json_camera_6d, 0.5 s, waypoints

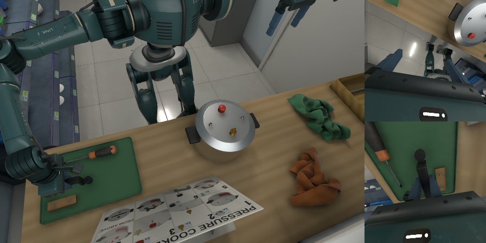R -385 204 619, -7 51 86, 32 83 -46, 21. L 338 -317 620, -7 51 86, -86 41 -32, 110. Base. Camera 1552, 7 -51 -86
{"right": {"position": [-0.385, 0.204, 0.619], "rotation": [0.944, -0.244, 0.224, 0.323, 0.825, -0.463], "gripper": 0.021}, "left": {"position": [0.338, -0.317, 0.620], "rotation": [0.509, 0.757, -0.410, -0.858, 0.406, -0.315], "gripper": 0.110}, "base": [0.000, 0.000, 0.000]}

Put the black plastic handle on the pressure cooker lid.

{"right": {"position": [-0.207, 0.115, 0.602], "rotation": [0.948, -0.224, 0.224, 0.306, 0.831, -0.464], "gripper": 0.000}, "left": {"position": [0.338, -0.317, 0.620], "rotation": [0.509, 0.757, -0.411, -0.858, 0.405, -0.316], "gripper": 0.110}, "base": [0.000, 0.000, 0.000]}
